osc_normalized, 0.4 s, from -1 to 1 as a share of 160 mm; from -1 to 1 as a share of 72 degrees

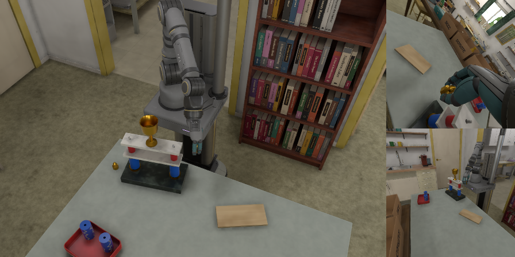R 367 244 1008, 0 0 -100, 91 42 0, 17, tips 13 23 105, 18 53 106, 3 53 105. Base. Camera 1100 560 1954, -63 -28 -73, -41 91 0

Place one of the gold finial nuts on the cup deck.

[0.095, -0.380, 0.140, 0.002, -0.002, -0.010, 0.93, 0.000, 0.000, 0.000, 0.000, 0.000, 0.000, 0.000, 0.000, 0.000, 0.000, 0.000, 0.000]
